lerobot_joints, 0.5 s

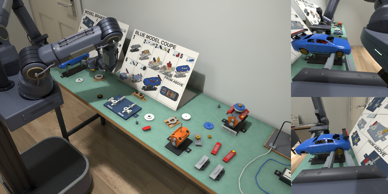R joints 25 63 16 103 56 49 25, 436 -13 72, 1 97 -26, 100 -1 -1, 33. L joints 36 54 6 120 51 54 10, 321 96 71, -1 -96 -27, -100 1 0, 33. Torso joints 536. Base. Camera -296 -1135 807, 59 52 -62, 67 -75 1
{"right_j1.pos": 24.7, "right_j2.pos": 62.8, "right_j3.pos": 16.0, "right_j4.pos": 102.9, "right_j5.pos": 55.6, "right_j6.pos": 48.7, "right_j7.pos": 25.3, "right_grip.pos": 30, "left_j1.pos": 36.3, "left_j2.pos": 53.6, "left_j3.pos": 6.3, "left_j4.pos": 120.4, "left_j5.pos": 50.6, "left_j6.pos": 54.0, "left_j7.pos": 9.8, "left_grip.pos": 30, "t1.pos": 536.2, "forward.pos": 0.0, "left.pos": 0.0, "turn_left.pos": 0.0}

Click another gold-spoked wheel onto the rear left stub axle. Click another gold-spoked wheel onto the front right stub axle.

{"right_j1.pos": 25.2, "right_j2.pos": 62.7, "right_j3.pos": 15.5, "right_j4.pos": 102.7, "right_j5.pos": 55.0, "right_j6.pos": 49.4, "right_j7.pos": 25.4, "right_grip.pos": 30, "left_j1.pos": 36.8, "left_j2.pos": 53.3, "left_j3.pos": 5.7, "left_j4.pos": 119.9, "left_j5.pos": 49.7, "left_j6.pos": 55.1, "left_j7.pos": 10.1, "left_grip.pos": 30, "t1.pos": 536.1, "forward.pos": 0.0, "left.pos": 0.2, "turn_left.pos": 0.0}
